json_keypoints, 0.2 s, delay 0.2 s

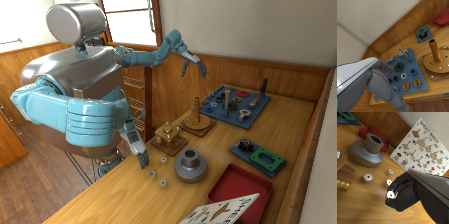R 343 -156 884, 0 1 -100, 70 -71 0, 15, tips 13 31 124, 24 61 125, 6 61 125. L 441 356 1041, 0 0 -100, -100 0 0, 96, tips 15 12 123, 21 -106 124, 4 -106 125. Base. Camera 630 -548 1397, -31 78 -54, 95 31 -9
{"right": {"points": [343.0, -156.3, 1003.6, 330.8, -143.1, 883.6, 355.8, -168.1, 883.5], "thumb": [13.4, 30.6, 123.7], "index": [23.8, 60.7, 124.7], "middle": [5.7, 61.3, 124.5]}, "left": {"points": [440.7, 356.4, 1161.2, 382.8, 356.5, 1041.2, 498.8, 356.4, 1041.3], "thumb": [15.2, 12.0, 123.1], "index": [21.2, -105.7, 124.2], "middle": [4.1, -106.2, 125.3]}, "base": [0.0, 0.0, 0.000]}

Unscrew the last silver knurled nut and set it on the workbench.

{"right": {"points": [336.7, -162.0, 981.9, 329.7, -153.8, 862.0, 342.9, -169.5, 861.9], "thumb": [16.3, 59.2, 111.9], "index": [21.2, 46.5, 119.1], "middle": [5.9, 48.0, 118.3]}, "left": {"points": [440.6, 356.3, 1161.3, 382.8, 356.4, 1041.2, 498.8, 356.3, 1041.4]}, "base": [0.1, 0.1, 0.000]}
